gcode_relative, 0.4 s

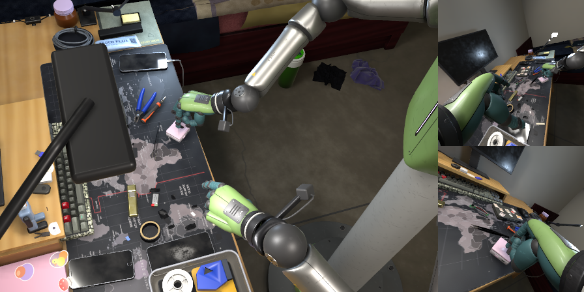R 659 -23 35, 35 15 -92, 94 -6 35, 0, tips 21 45 80, 17 48 125, 6 44 74, -10 40 66, -23 39 60. L 455 276 248, 20 -41 -89, -92 25 -31, 62, tips 15 6 124, 15 -99 125, 7 -44 74, -10 -40 66, -22 -39 60. Camera 396 734 1144, 10 -54 -83, -96 -28 7

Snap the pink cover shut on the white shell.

T1 G91 G1 X0.0 Y0.4 Z-9.2
T2 G91 G1 X0.0 Y0.0 Z0.0 A0.0 B0.0 C0.0 S61.6
